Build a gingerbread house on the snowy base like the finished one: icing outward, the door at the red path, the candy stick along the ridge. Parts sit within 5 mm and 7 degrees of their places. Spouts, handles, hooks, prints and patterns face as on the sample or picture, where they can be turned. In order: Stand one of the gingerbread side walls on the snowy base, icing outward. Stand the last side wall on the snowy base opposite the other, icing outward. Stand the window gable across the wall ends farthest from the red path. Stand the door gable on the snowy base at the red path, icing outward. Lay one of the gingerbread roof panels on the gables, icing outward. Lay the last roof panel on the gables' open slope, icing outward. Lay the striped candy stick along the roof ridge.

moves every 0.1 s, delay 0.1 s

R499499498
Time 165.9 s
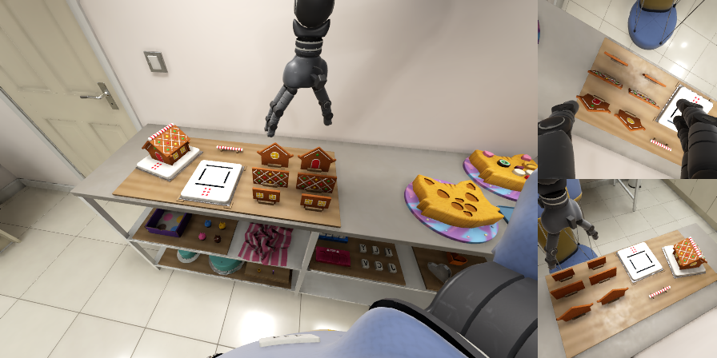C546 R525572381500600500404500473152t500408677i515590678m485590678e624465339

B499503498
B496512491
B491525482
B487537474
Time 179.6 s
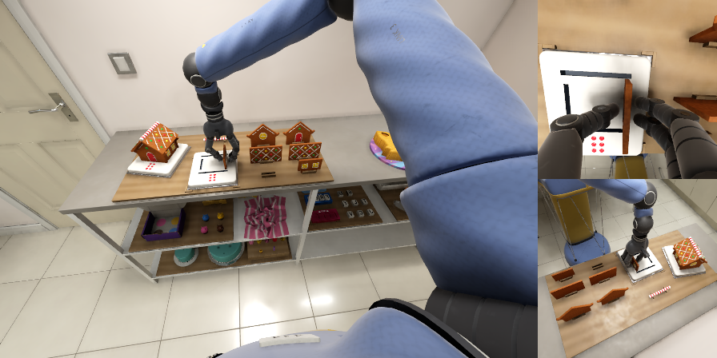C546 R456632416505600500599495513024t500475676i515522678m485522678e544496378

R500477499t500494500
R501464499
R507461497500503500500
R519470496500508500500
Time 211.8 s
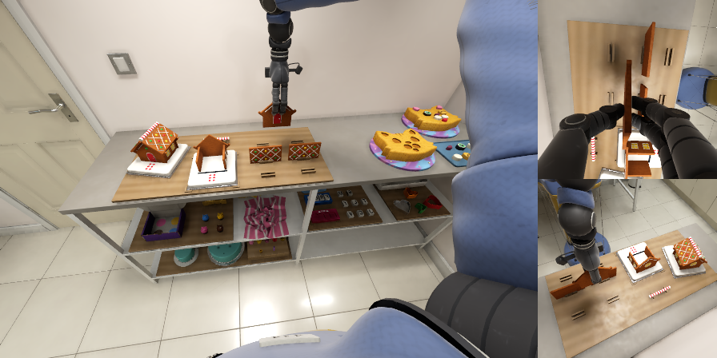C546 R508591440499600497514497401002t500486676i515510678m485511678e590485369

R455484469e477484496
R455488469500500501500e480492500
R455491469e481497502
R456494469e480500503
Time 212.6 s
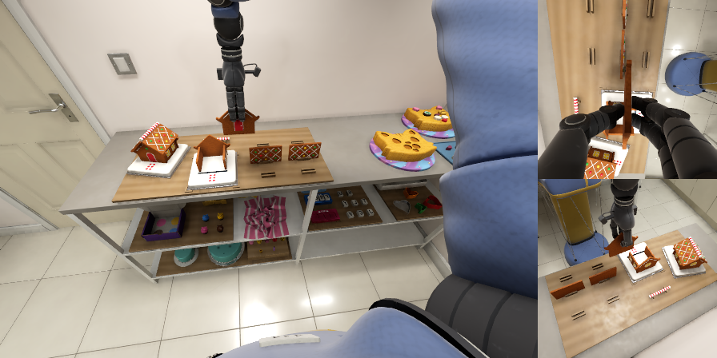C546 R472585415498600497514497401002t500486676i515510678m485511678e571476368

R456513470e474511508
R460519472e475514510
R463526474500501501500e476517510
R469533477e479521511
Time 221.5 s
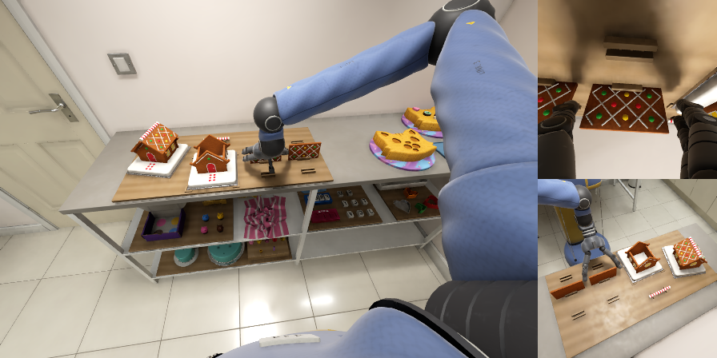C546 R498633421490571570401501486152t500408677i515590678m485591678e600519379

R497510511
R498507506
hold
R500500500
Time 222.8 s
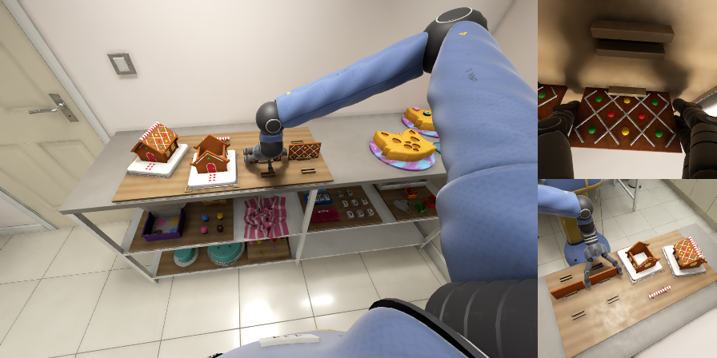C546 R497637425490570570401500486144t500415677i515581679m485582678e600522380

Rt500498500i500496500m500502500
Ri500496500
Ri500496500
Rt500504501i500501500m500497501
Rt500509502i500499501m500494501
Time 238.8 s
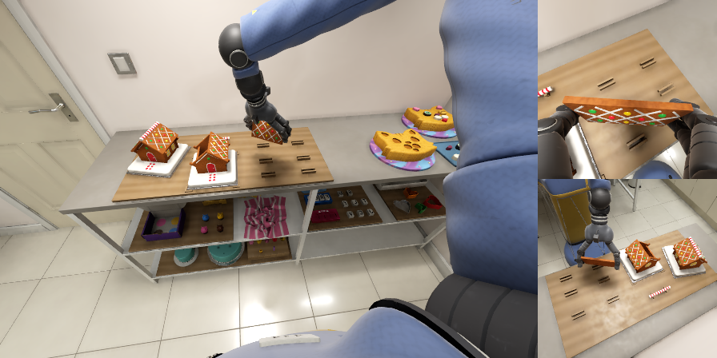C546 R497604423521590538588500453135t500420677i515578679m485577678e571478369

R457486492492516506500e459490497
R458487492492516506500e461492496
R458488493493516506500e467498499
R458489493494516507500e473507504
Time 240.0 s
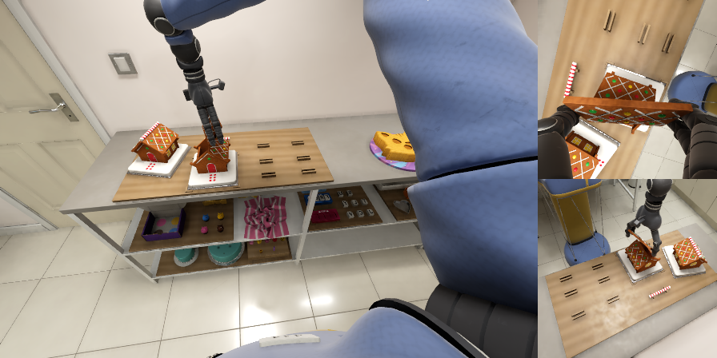C546 R447598414506600502537500407133t500420677i515577679m485576679e540481370

R471523493498514509500
R479529495499511507500
R488526497500507504500
R495519498500503502500
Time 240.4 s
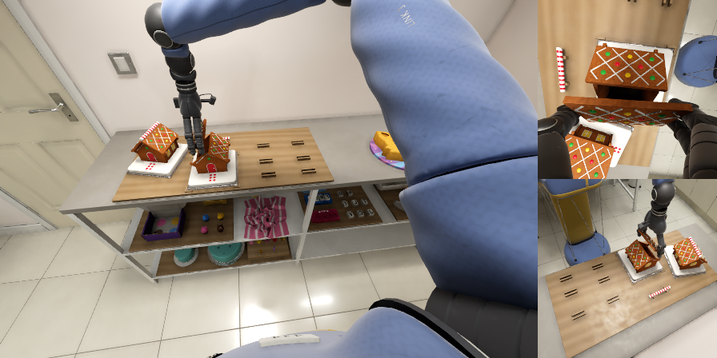C546 R433609411494600499516500401133t500420677i515577679m485576679e539495377

R498510498
R500504498500500501500
hold
R500500499
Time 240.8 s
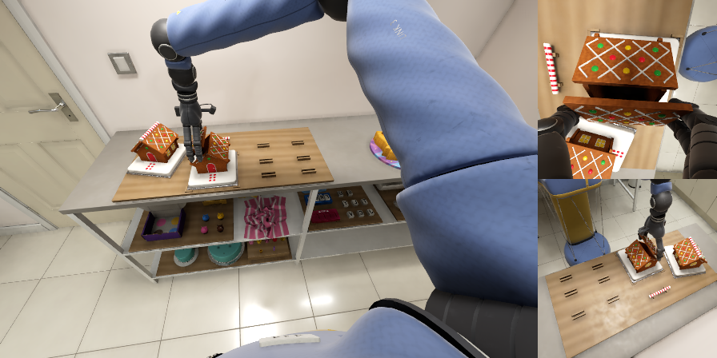C546 R433613411492600499514500401133t500420677i515577679m485576679e540497378

hold
hold
hold
R500502500
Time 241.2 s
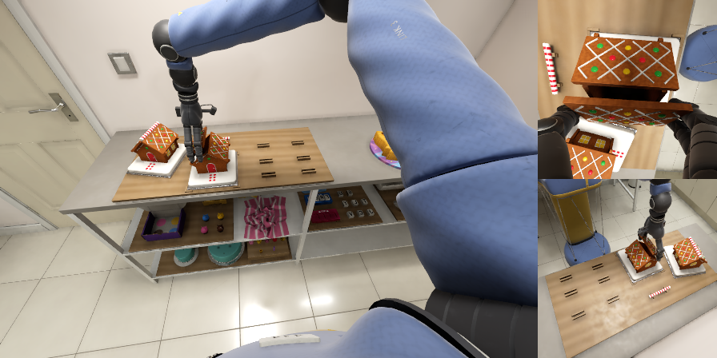C546 R433614411492600499514500401133t500420677i515577679m485576679e540497378

R500506501500500501500
R500511501
R500512501
R500510500
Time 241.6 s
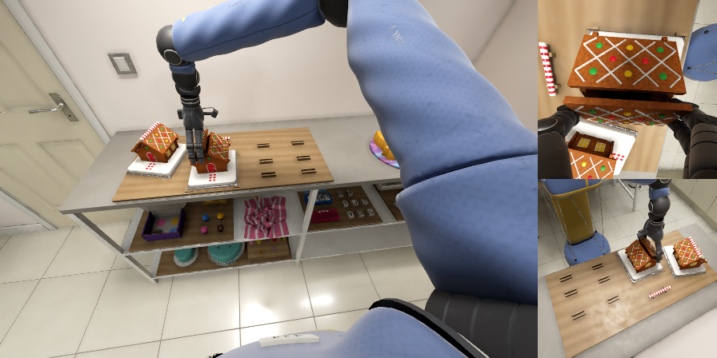C546 R433618412491600499514500401133t500420677i515577679m485576679e541500379

R499507499
R499505498
R500503499
R500501499
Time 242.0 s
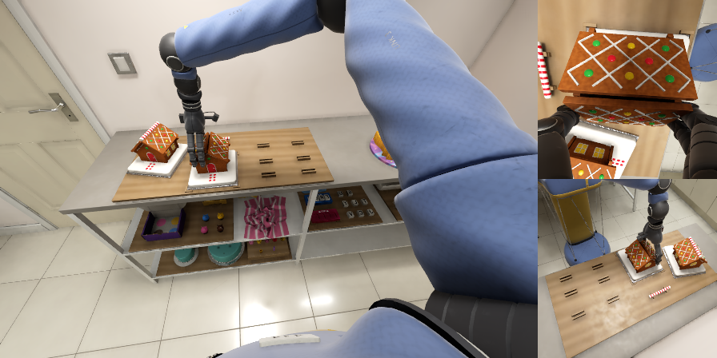C546 R433621412491600499514500401133t500420677i515577679m485576679e541502380

hold
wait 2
R499499499500500500500t500503501i500498501m500496501
Rt500499500i500500501m500500501
Rt500499500i500501500m500501500
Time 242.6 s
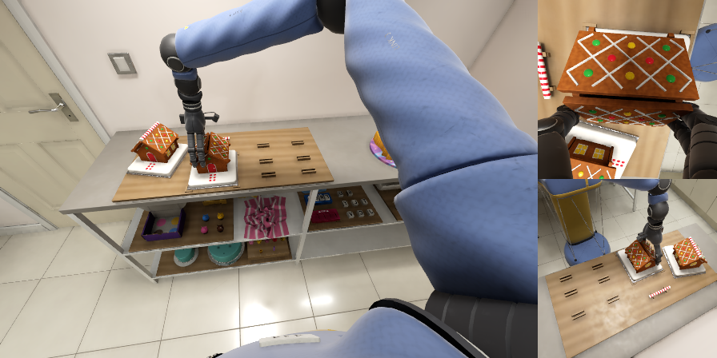C546 R433621412491600499514500401134t500420677i515577679m485577679e541502380

Rt500498500i500502500m500502500
Rt500497500i500503500m500504500
Rt500496501i500508500m500509500
Rt500495501i500506501m500508500
Rt500496501i500508500m500507500
Rt500495500i500507499
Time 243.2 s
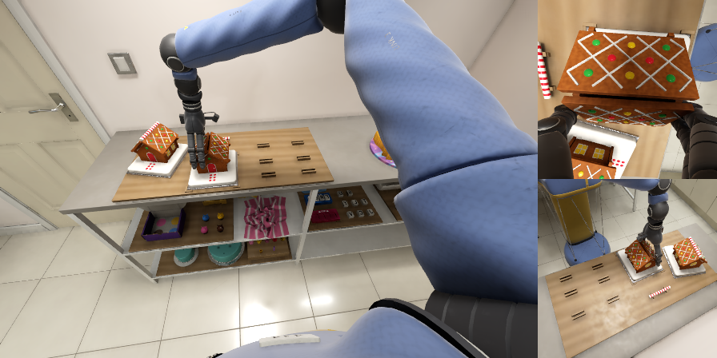C546 R433621412491600499514500401152t500411677i515588679m485587679e541502380

Rt500495499m500502500
R500496499t500496498
R501489499i500499500
R501480498t500501500i500497501e501489496
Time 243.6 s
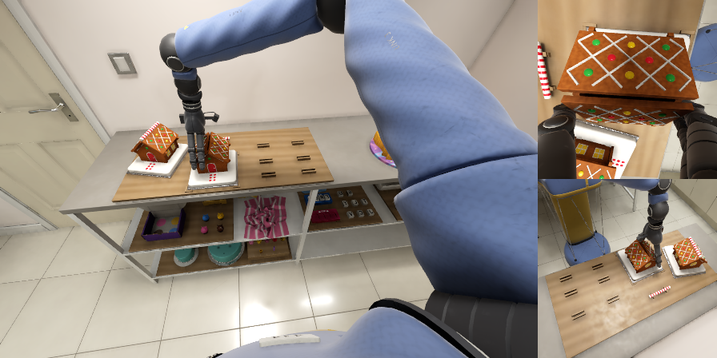C546 R433621412491600499514500401152t500406676i515595677m485590678e541502380

R502471498t500502501i500497501e502484494
R502470498e502485494
R501475499i500498500
R500486499t500501500
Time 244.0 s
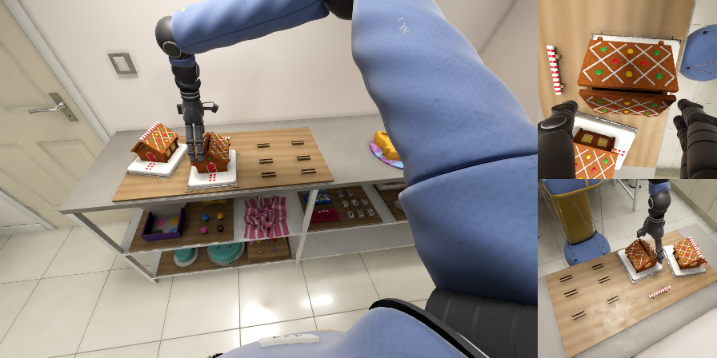C546 R434610412491600499514500401152t500407677i515592678m485591678e543495378

hold
hold
R500499499
hold
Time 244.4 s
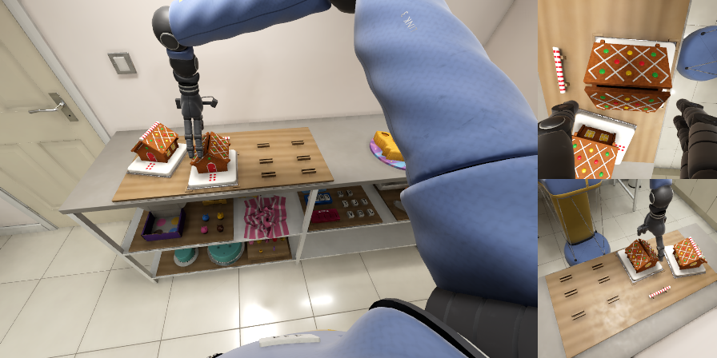C546 R434607412491600499514500401152t500408677i515590678m485591678e543494377

hold
R499493499t500504500i500496500m500496500
R499486501t500512500i500488500m500488500
R499478507t500511500i500488500
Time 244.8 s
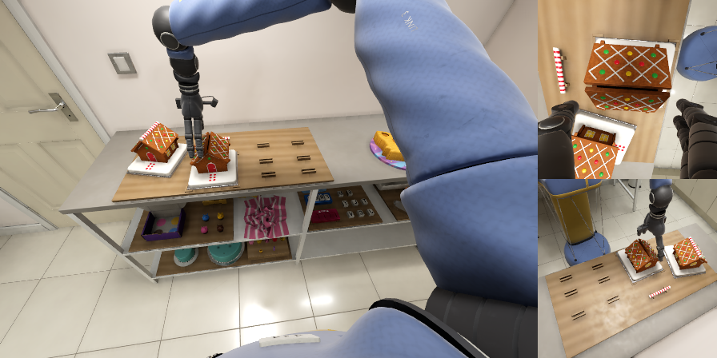C546 R434606413491600499514500401152t500409677i515589678m485589679e543493377

R499475515500500499500t500510499i500489499m500490499
R500477527500500498500t500507499i500489499m500490499
R500483537500500498500t500506500i500488500m500489500
R500493542501500498500t500506500i500487500m500489500
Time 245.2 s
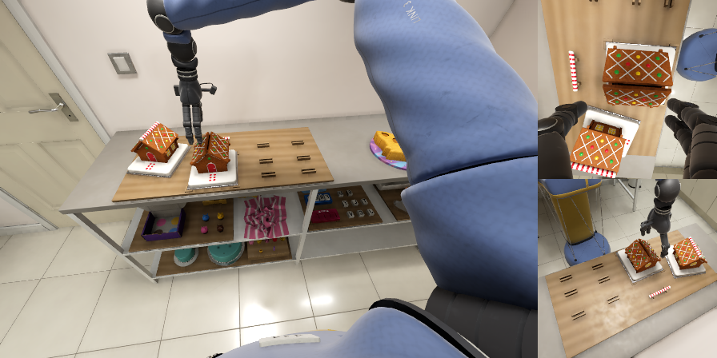C546 R434596422492600498514499401124t500425676i515571678m485572678e537489374

R500501543501500498500t500507500i500487500m500488500e467508498
R500507542501500498500t500508500i500488500m500489500
R500511540502501498500t500508500i500487500m500488500
R500517538502501498500t500509500i500488500m500488500
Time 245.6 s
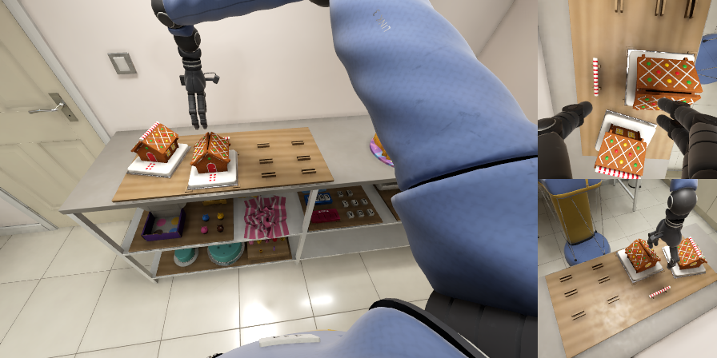C546 R435598440495600498514499401100t500433677i515555678m485558678e524494373

R500522537502500498500t500509500i500488500m500488500
R500527533501500498500t500510500i500488500m500488500
R500531529501500497500t500510500i500488500m500488500
R500532522t500510500i500490500m500488500
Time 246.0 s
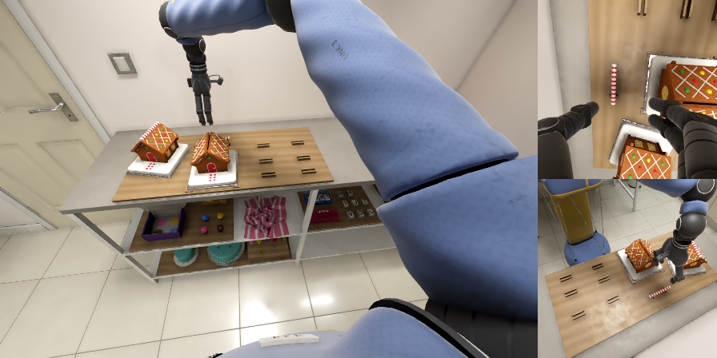C546 R435606454497600498514498401078t500443677i515542678m485545678e513503374

R499532515502500498500t500512500i500495500m500495500
R500528509t500512500i500496500m500495500
R500524504t500512500i500498500m500496500
R500516501t500501500m500497500
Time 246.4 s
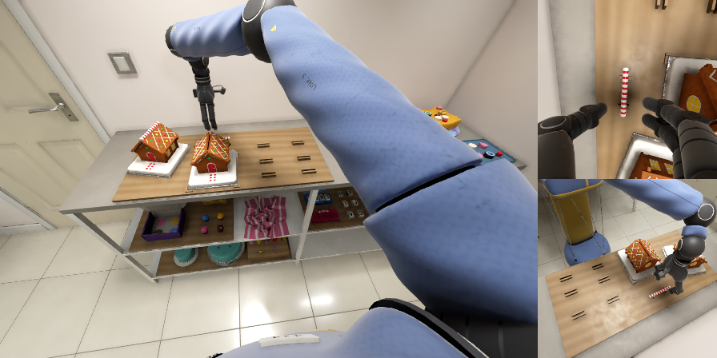C546 R435621462500600499514499401051t500459677i515532678m485534678e503517374

R500511498t500503499i500496499m500495499
R500504498t500501500i500500501m500499500
R500501498t500505499i500499500m500498499
Rt500503500i500501500m500501500
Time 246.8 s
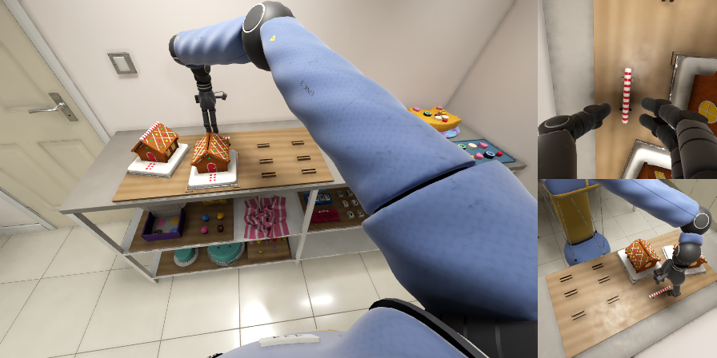C546 R435625463500600499514499401045t500463676i515531678m485531678e504519374

Rt500501500i500499500m500499500
Rt500503499i500497499m500497499
Rt500501500i500501500m500500501
Rt500501500m500502500
hold
R500500497
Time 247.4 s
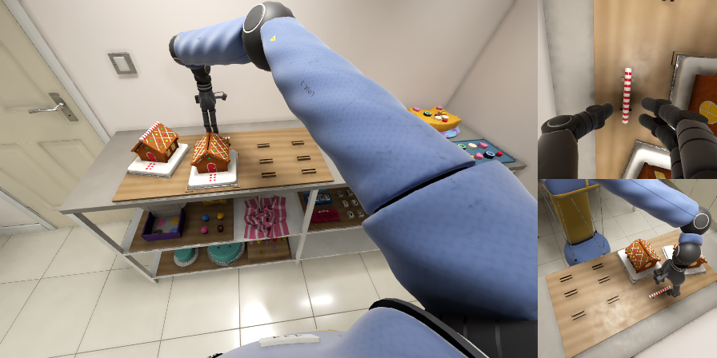C546 R435625463500600499514499401041t500466676i515531678m485530678e504519375

R501500497m500501500
hold
hold
hold
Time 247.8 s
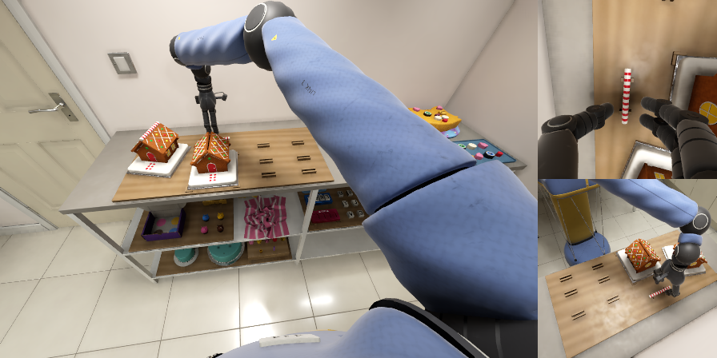C546 R435626463500600499514499401042t500467676i515531678m485531678e504519375

R501507500501500499500t500504500i500496500m500496500
R503516501
R502527500i500496500m500496500
R501531500t500504500i500496500m500496500
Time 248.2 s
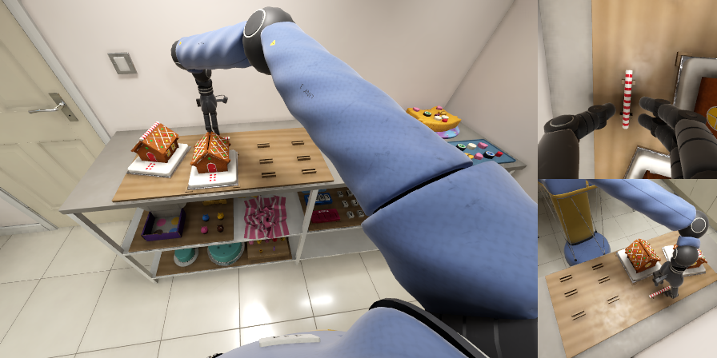C546 R436630464501600500514500401035t500470676i515528678m485528678e504521375

R500526498t500503501i500496501m500496501
R500516498t500503500i500496500m500496500e493525501
R500506498t500504500i500495500m500495500e493520500
Rt500505500i500494500m500495500e493513499
